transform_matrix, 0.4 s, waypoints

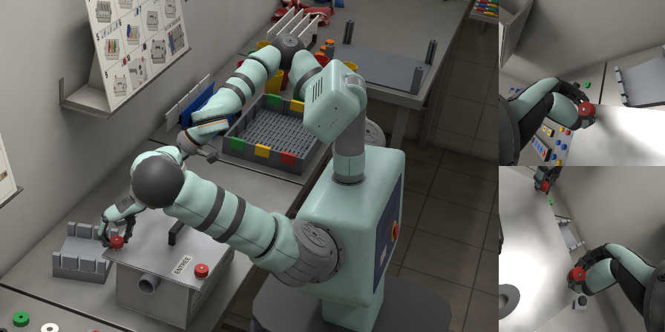R 478 -53 160, -1 0 -100, 85 53 0, 22, tips 13 22 104, 20 56 105, 6 57 105. L 480 176 160, 0 0 -100, -68 -73 0, 23, tips 12 -21 104, 20 -56 105, 5 -56 105. Base. Camera -192 1438 1256, 26 -81 -53, -93 -36 11
right matrix: -0.526 0.850 -0.005 0.478 0.850 0.526 0.002 -0.053 0.005 -0.003 -1.000 0.160; gripper: 0.022; thumb: 0.013 0.022 0.104; index: 0.020 0.056 0.105; middle: 0.006 0.057 0.105
left matrix: 0.731 -0.682 0.001 0.480 -0.682 -0.731 0.001 0.176 -0.001 -0.001 -1.000 0.160; gripper: 0.023; thumb: 0.012 -0.021 0.104; index: 0.020 -0.056 0.105; middle: 0.005 -0.056 0.105
base: 0.000 0.000 0.000

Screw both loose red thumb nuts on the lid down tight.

right matrix: 0.262 0.965 -0.006 0.480 0.965 -0.262 -0.001 -0.051 -0.002 -0.006 -1.000 0.160; gripper: 0.007; thumb: 0.014 0.040 0.099; index: 0.019 0.046 0.103; middle: 0.005 0.047 0.102
left matrix: 0.035 -0.999 0.000 0.478 -0.999 -0.035 0.003 0.176 -0.003 0.000 -1.000 0.160; gripper: 0.008; thumb: 0.013 -0.039 0.099; index: 0.019 -0.046 0.102; middle: 0.005 -0.048 0.102
base: 0.000 -0.001 -0.001
